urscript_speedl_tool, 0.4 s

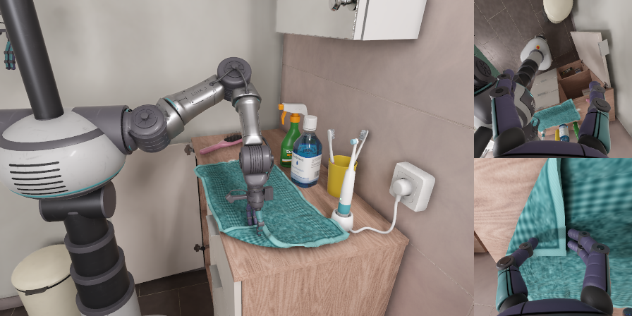R 41 452 561, 3 99 -11, -24 11 96, 35, tips 0 -23 96, 8 23 97, -8 22 97. L -576 102 827, 0 100 0, 25 0 97, 83, tips 0 50 96, 8 -49 97, -8 -49 97. Camera 1290, 0 43 90, 100 1 0

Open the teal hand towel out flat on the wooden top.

speedl(in_tool([-0.001, -0.007, 0.005, 0.00, 0.00, 0.00]), a=5) # right
rq_move(196) # right
set_thumb([0.000, 0.013, 0.000]) # right
set_index([0.000, -0.015, 0.000]) # right
set_middle([0.000, -0.013, 0.000]) # right
speedl(in_tool([0.000, 0.000, 0.000, 0.00, 0.00, 0.00]), a=5) # left
rq_move(0) # left
set_thumb([0.000, 0.000, 0.000]) # left
set_index([0.000, 0.000, 0.000]) # left
set_middle([0.000, 0.000, 0.000]) # left
